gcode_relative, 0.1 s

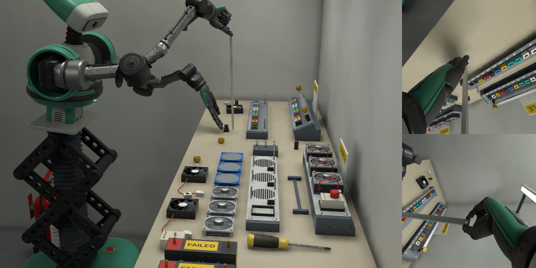R 638 96 1288, 70 27 -66, -16 96 23, 4, tips 16 33 124, 16 60 125, 7 45 63, -10 43 56, -22 42 51. L 637 171 980, 99 -6 -13, 14 7 99, 29, tips 55 -104 74, 27 -143 97, 4 -153 102, -17 -145 98, -40 -123 85. Base. Camera 756 -1867 1509, -11 94 -31, 99 12 -1

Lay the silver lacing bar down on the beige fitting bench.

T1 G91 G1 X2.5 Y0.2 Z2.1 A-0.1 B-0.7 C0.2 S0.0
T2 G91 G1 X-1.9 Y-0.3 Z-0.4 A0.0 B0.0 C0.0 S29.1
